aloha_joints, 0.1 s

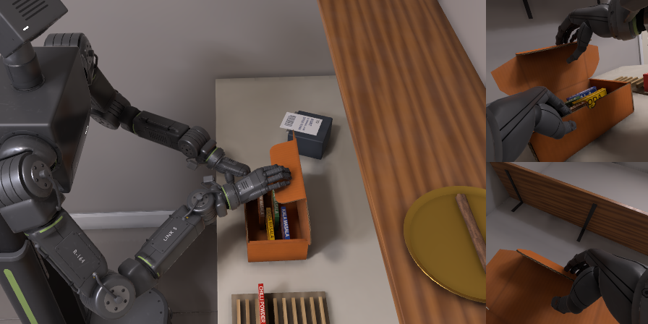R joints 22 18 -50 99 -60 -31 95, 576 24 194, 77 41 -48, 52 3 85, 50, tips 13 11 104, 18 70 105, 3 76 103, -10 76 99, -23 72 91. L joints 2 27 -27 109 22 -31 33, 493 80 68, 28 -53 -80, -92 8 -37, 0, tips 13 -33 104, 18 -45 106, 3 -43 104, -11 -38 102, -23 -40 92. Torso joints 801. Base. Camera 499 -945 1230, -1 71 -71, 100 0 -1
[0.027, 0.466, -0.475, 1.895, 0.386, -0.542, 0.582, 0.00, 0.013, -0.033, 0.104, 0.018, -0.045, 0.106, 0.003, -0.043, 0.104, -0.011, -0.038, 0.102, -0.023, -0.040, 0.092, 0.392, 0.312, -0.881, 1.731, -1.046, -0.539, 1.664, 0.62, 0.013, 0.011, 0.104, 0.018, 0.070, 0.105, 0.003, 0.076, 0.103, -0.010, 0.076, 0.099, -0.023, 0.072, 0.091, 0.801, 0.000, 0.000, 0.000]

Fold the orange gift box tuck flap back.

[0.028, 0.467, -0.475, 1.895, 0.387, -0.542, 0.582, 0.00, 0.012, -0.046, 0.099, 0.017, -0.035, 0.102, 0.003, -0.041, 0.104, -0.010, -0.036, 0.101, -0.023, -0.040, 0.092, 0.415, 0.316, -0.897, 1.718, -0.939, -0.560, 1.610, 0.58, 0.013, 0.011, 0.104, 0.018, 0.067, 0.105, 0.003, 0.073, 0.104, -0.010, 0.074, 0.099, -0.023, 0.072, 0.091, 0.801, 0.000, 0.000, 0.000]
